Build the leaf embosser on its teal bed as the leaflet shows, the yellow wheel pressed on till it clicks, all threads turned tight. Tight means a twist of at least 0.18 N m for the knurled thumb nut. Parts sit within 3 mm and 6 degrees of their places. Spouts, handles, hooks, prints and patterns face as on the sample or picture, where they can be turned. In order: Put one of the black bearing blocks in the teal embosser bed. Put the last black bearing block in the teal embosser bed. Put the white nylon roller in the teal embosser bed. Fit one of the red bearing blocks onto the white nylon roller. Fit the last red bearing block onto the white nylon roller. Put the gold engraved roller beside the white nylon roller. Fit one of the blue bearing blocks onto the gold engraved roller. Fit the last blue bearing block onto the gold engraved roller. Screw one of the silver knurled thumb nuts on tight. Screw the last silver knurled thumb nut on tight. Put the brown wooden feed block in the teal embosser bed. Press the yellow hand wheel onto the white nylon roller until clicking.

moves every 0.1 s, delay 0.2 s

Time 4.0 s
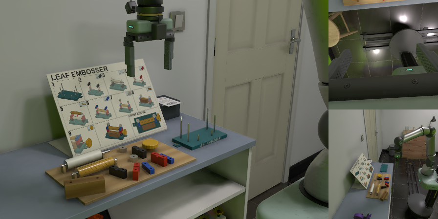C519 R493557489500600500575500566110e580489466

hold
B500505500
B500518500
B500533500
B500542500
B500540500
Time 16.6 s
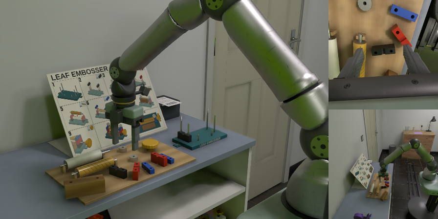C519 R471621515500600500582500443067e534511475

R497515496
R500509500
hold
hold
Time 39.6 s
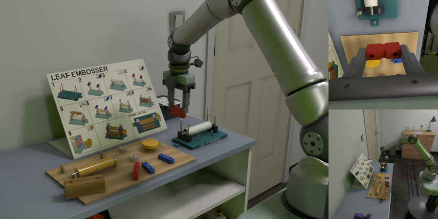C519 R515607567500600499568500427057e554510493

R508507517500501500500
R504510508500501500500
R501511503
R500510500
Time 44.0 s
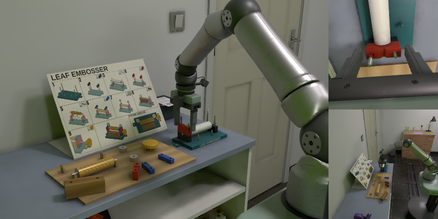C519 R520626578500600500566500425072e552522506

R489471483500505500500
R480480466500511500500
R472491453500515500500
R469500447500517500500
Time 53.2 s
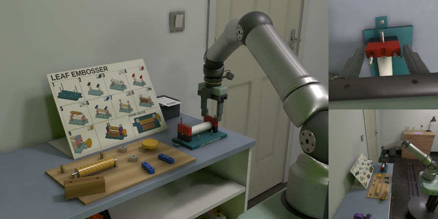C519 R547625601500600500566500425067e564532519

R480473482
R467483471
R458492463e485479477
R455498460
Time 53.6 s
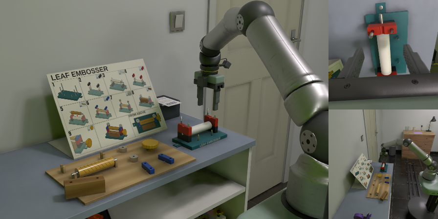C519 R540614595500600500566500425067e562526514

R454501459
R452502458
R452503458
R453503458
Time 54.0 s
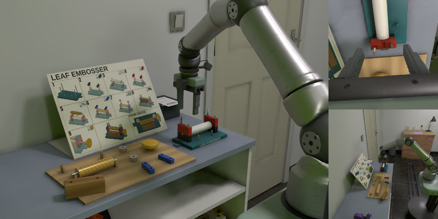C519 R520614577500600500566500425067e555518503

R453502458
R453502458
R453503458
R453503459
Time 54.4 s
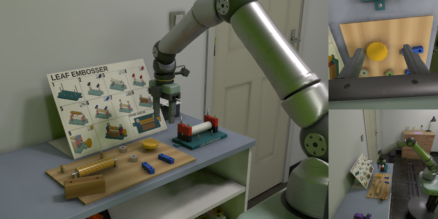C519 R499615558500600500566500425067e546514493

R452503458
R452503458
R453503458
R454503459
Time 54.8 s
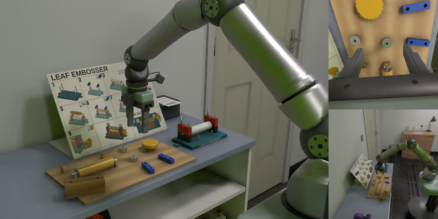C519 R478616539500600500566500425067e536515484

R457504462e481511487
R461507466
R469513473
R477518479
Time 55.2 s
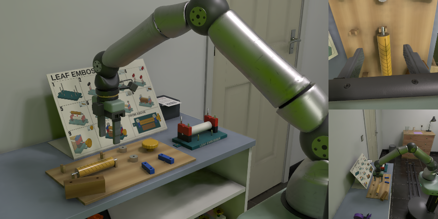C519 R456618520500600500566500425067e524521476

R488518489
R496515497
R500509501
hold
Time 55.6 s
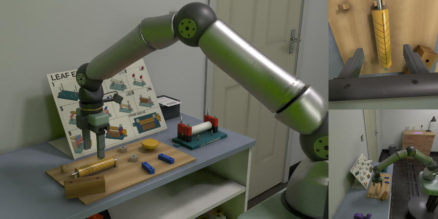C519 R449625514500600500566500425067e520525474

hold
R501506500500500500489
R500513500
R500519500
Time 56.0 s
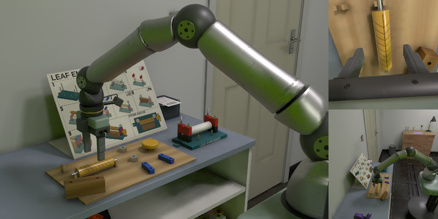C519 R449627514500600500566500425067e519526474

R500521500
R500518500
R500513500
R500507500
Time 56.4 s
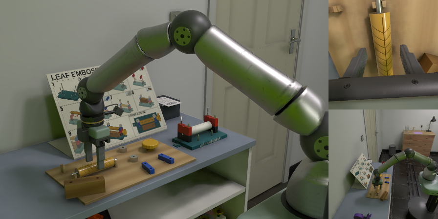C519 R450636514500600500566500425056e516530475

hold
hold
hold
R500500500500500500460
R500500500500500500460
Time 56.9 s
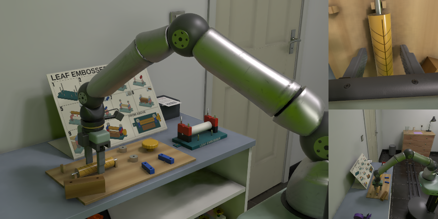C519 R450638514500600500566500425056e516531476

R500500500500500500460
R500500500500500500490
R500495500500500500490
R500487500500500500490
R501473501501499500500
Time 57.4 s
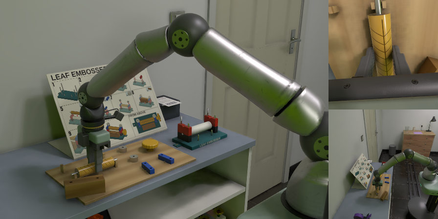C519 R450638514500600500566500425029e516531476

R503460503501497500500
R510456509500489500500
R521463519500477500500
R530475527500468500500
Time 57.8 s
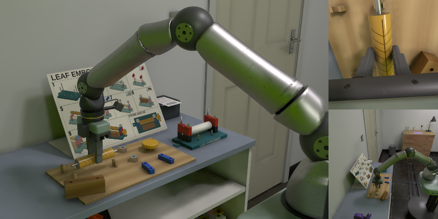C519 R450628514500600500568500426029e519526474

R535486531499463500500
R537492533499461500500
R538494534500459500500
R538495534500459500500
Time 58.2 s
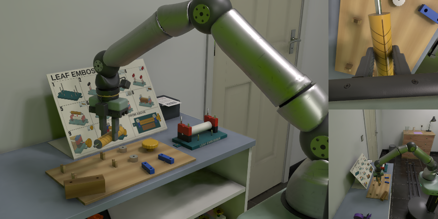C519 R462617525500600500593500464029e530518481

R538496534500459500500
R538496534500459500500e529497524
R538495533500460500500e530499524
R538496534500460500500
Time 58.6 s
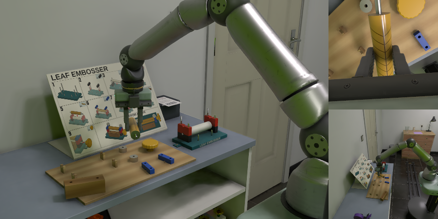C519 R479615541500600500597500526029e542515491

R538496534500459500500
R538496533500459500500
R538495533501459500500
R538495534501459500500
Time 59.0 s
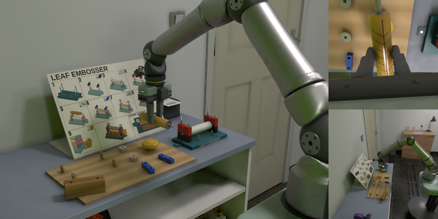C519 R496614556500600499563501578029e555515501

R538496534500459500500
R538497533500459500500
R537496533500460500500
R534498530500462500500
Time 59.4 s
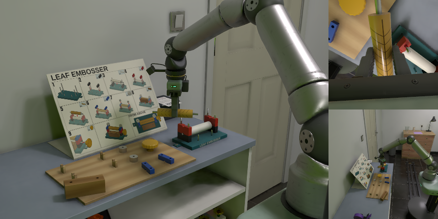C519 R515613573500600500496500600029e570519511

R531502528501466500500
R525507522501473500500
R516514514500482500500
R508518507500491500500
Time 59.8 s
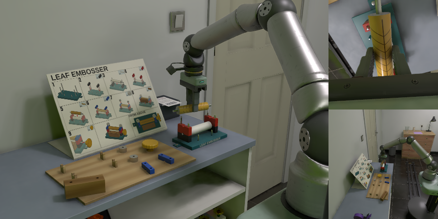C519 R529614585500600500449500586029e578523516

R503516502
R500510500
hold
hold
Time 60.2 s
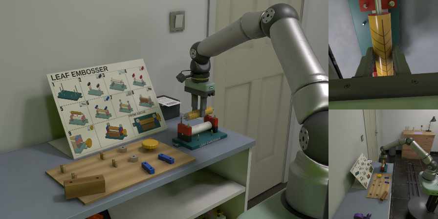C519 R533621589500600500435500576029e581528520

R500497500500499500500
hold
hold
R500498499
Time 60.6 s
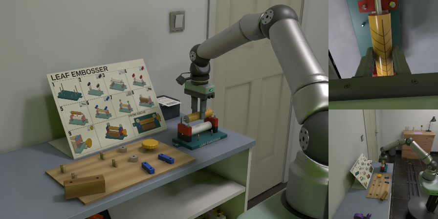C519 R533623589500600500434500575029e580529520

R500501499
R501502500
R501503500
R500503500
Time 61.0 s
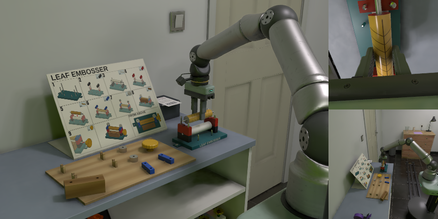C519 R533624589500600500434500575029e580529520

R500503499
R500502499
R500502499
R500503500
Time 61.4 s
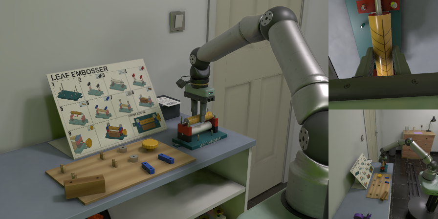C519 R533626589500600500434500575029e580530521

R500503500
R500501500
hold
hold
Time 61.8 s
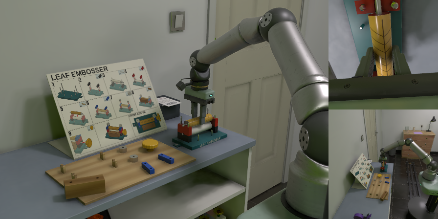C519 R533628589500600500434500575029e580531522

R500500500500500500540
R500500500500500500540
R500500499500500500531
hold
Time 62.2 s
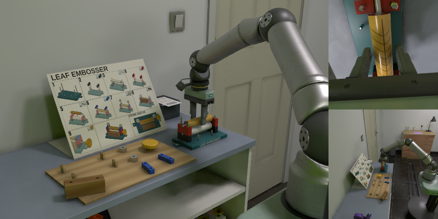C519 R533628589500600500434500575070e580531522

R501499500
R501491500
R500481499
R497473495
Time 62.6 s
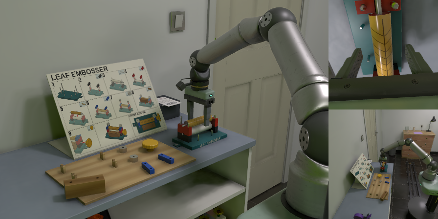C519 R533626589500600500434500575072e580530521

R493469488500499500500
R483477471500498500500e500478484
R474489456500498500500
R470500448499498500500
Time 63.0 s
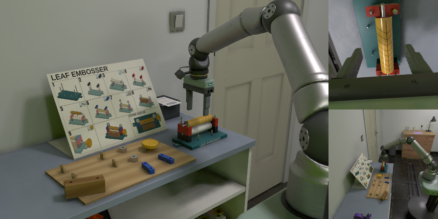C519 R531615585500600501434500575072e580525517

R469506444499497500500
R469509444
R469511445500498500500
R471514450500497500500
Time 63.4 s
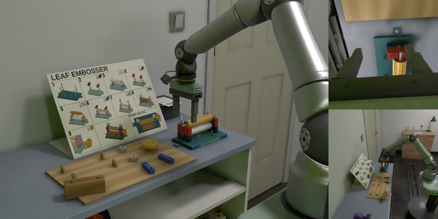C519 R518616561500600500431500572072e577515509

R475516457
R481521467499499500500
R487525478499499500500
R494523490
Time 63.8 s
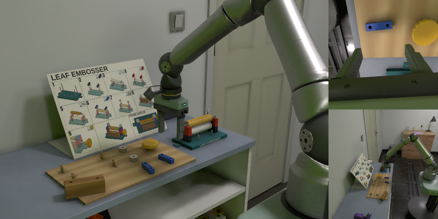C519 R506622540500600500429500570072e569511502

R499518497
R500509500
R500503500
hold
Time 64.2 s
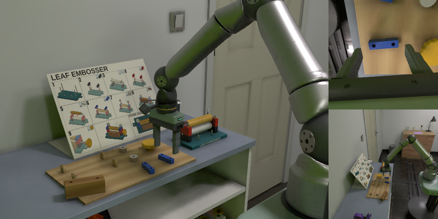C519 R503632536500600500428501570072e564514504

hold
R500508500
R500517500
R500520501
R500517500
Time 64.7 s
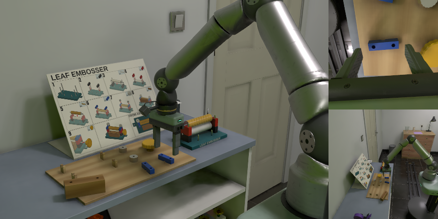C519 R503634536500600500428501570072e563516506

R500509500
R500503500
hold
hold
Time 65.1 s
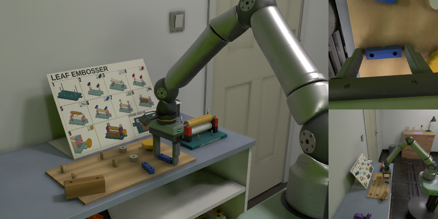C519 R503640536500600500428500570072e561518507

R500500500500500500460
R500500500500500500460
R500500500500500500460
R500500500500500500490
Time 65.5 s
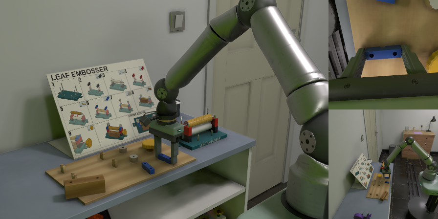C519 R503640536500600500428500570057e561519507

R500498500500500500490
R500490500500500500490
R501480502
R505467512
R510458524500501500500
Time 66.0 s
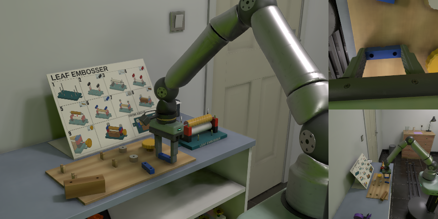C519 R503637536500600500428501570057e563516506

R515458537500502500500e523493501
R518464546500503500500
R521470552500503500500
R522474552500503500500
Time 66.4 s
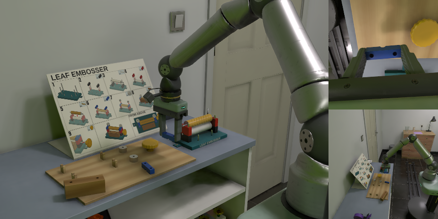C519 R507622546500600500429500571057e570513505

R520481548500503500500
R516488541500502500500
R511498529501502500500
R507507517
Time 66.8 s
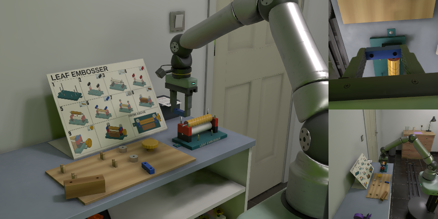C519 R517610569500600499433501574057e575516510

R503511508
R501512502
R500511500
R500509500
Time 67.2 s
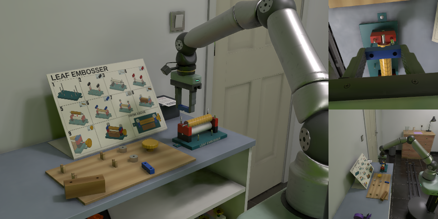C519 R520612578500600500434500575057e576521514

R500506500
hold
hold
hold
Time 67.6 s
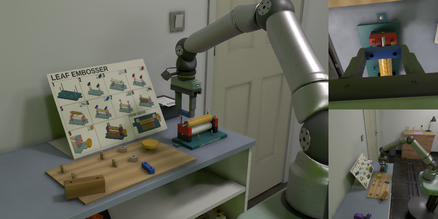C519 R520616578500600500434500575057e575522515

R499502500
R499504500
R500505500
R500505499
R500505500
